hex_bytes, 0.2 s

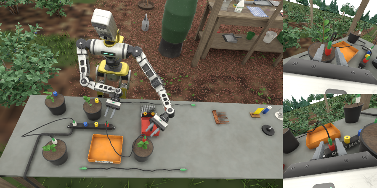R -141 1188 767, -28 26 -92, -96 0 29, 36. L 151 1102 598, -70 17 -69, -70 2 72, 36. Base. Camera 1295, 7 76 64, 100 -9 0

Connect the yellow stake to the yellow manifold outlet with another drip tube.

93486468C88C7E67D4ABA82380A6C279E6CA8C3ABB800800800
